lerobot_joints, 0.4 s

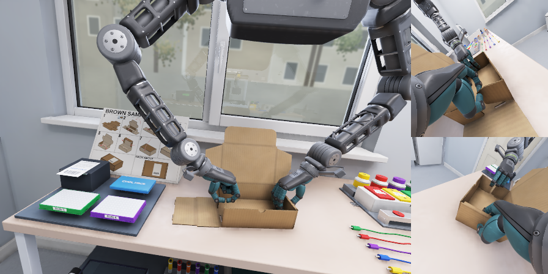R joints 17 44 -115 96 -10 -13 21, -33 -123 849, -10 -3 -99, -14 99 -1, 4, tips 20 57 112, 25 75 125, 3 76 131, -14 76 123. L joints -26 45 -74 89 37 15 -48, -75 93 866, 6 -24 -97, -20 95 -25, 0, tips 17 -35 107, 22 -50 108, 6 -45 63, -10 -43 55. Torso joints 667. Base. Camera -611 145 1230, 96 7 -27, 10 -99 9
{"right_j1.pos": 16.5, "right_j2.pos": 43.8, "right_j3.pos": -115.3, "right_j4.pos": 95.7, "right_j5.pos": -10.5, "right_j6.pos": -12.9, "right_j7.pos": 20.9, "right_grip.pos": 4, "right_thumb_x.pos": 19.6, "right_thumb_y.pos": 56.7, "right_thumb_z.pos": 112.1, "right_index_x.pos": 25.1, "right_index_y.pos": 74.8, "right_index_z.pos": 125.1, "right_middle_x.pos": 2.8, "right_middle_y.pos": 76.0, "right_middle_z.pos": 131.0, "right_ring_x.pos": -14.4, "right_ring_y.pos": 76.3, "right_ring_z.pos": 122.9, "left_j1.pos": -26.0, "left_j2.pos": 44.6, "left_j3.pos": -74.0, "left_j4.pos": 88.5, "left_j5.pos": 37.2, "left_j6.pos": 15.3, "left_j7.pos": -47.8, "left_grip.pos": 0, "left_thumb_x.pos": 17.1, "left_thumb_y.pos": -34.8, "left_thumb_z.pos": 106.5, "left_index_x.pos": 22.1, "left_index_y.pos": -49.5, "left_index_z.pos": 107.5, "left_middle_x.pos": 6.4, "left_middle_y.pos": -45.2, "left_middle_z.pos": 62.6, "left_ring_x.pos": -10.0, "left_ring_y.pos": -43.0, "left_ring_z.pos": 55.5, "t1.pos": 666.9, "forward.pos": 0.0, "left.pos": 0.0, "turn_left.pos": 0.0}

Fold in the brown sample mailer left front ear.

{"right_j1.pos": 16.2, "right_j2.pos": 43.1, "right_j3.pos": -115.2, "right_j4.pos": 95.1, "right_j5.pos": -10.3, "right_j6.pos": -14.2, "right_j7.pos": 21.1, "right_grip.pos": 0, "right_thumb_x.pos": 22.6, "right_thumb_y.pos": 76.3, "right_thumb_z.pos": 96.7, "right_index_x.pos": 23.2, "right_index_y.pos": 59.5, "right_index_z.pos": 122.1, "right_middle_x.pos": 3.1, "right_middle_y.pos": 67.9, "right_middle_z.pos": 129.5, "right_ring_x.pos": -14.1, "right_ring_y.pos": 70.5, "right_ring_z.pos": 122.1, "left_j1.pos": -16.3, "left_j2.pos": 43.2, "left_j3.pos": -86.3, "left_j4.pos": 84.9, "left_j5.pos": 31.6, "left_j6.pos": 21.9, "left_j7.pos": -39.2, "left_grip.pos": 9, "left_thumb_x.pos": 16.5, "left_thumb_y.pos": -23.3, "left_thumb_z.pos": 106.3, "left_index_x.pos": 23.2, "left_index_y.pos": -63.9, "left_index_z.pos": 108.0, "left_middle_x.pos": 6.4, "left_middle_y.pos": -44.7, "left_middle_z.pos": 65.0, "left_ring_x.pos": -10.0, "left_ring_y.pos": -42.1, "left_ring_z.pos": 58.5, "t1.pos": 666.5, "forward.pos": 0.0, "left.pos": 0.0, "turn_left.pos": 0.0}
